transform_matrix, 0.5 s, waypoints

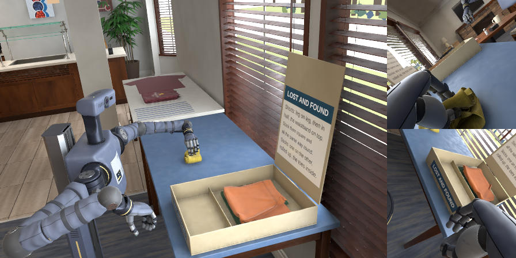R 274 -382 178, 0 0 -100, 61 79 0, 26, tips 15 26 124, 21 67 125, 4 68 125, -12 67 122, -28 70 109. L 434 456 41, 10 -54 -84, -14 82 -55, 4, tips 17 -35 124, 20 -55 126, 6 -53 126, -13 -49 122, -27 -49 109. Base. Camera 525 -1356 938, -3 93 -38, 100 0 -9
right matrix: -0.793 0.609 0.004 0.274 0.609 0.793 -0.001 -0.382 -0.004 0.002 -1.000 0.178; gripper: 0.026; thumb: 0.015 0.026 0.124; index: 0.021 0.067 0.125; middle: 0.004 0.068 0.125; ring: -0.012 0.067 0.122; little: -0.028 0.070 0.109
left matrix: -0.985 -0.141 0.096 0.434 -0.170 0.823 -0.541 0.456 -0.003 -0.550 -0.835 0.041; gripper: 0.004; thumb: 0.017 -0.035 0.124; index: 0.020 -0.055 0.126; middle: 0.006 -0.053 0.126; ring: -0.013 -0.049 0.122; little: -0.027 -0.049 0.109
base: 0.000 0.000 0.000

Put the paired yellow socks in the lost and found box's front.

right gripper: 0.027; ring: -0.012 0.068 0.122
left matrix: -0.985 -0.142 0.095 0.434 -0.171 0.817 -0.551 0.448 0.000 -0.559 -0.829 0.077; gripper: 0.000; thumb: 0.021 -0.076 0.102; index: 0.019 -0.027 0.113; middle: 0.005 -0.041 0.119; ring: -0.012 -0.048 0.121
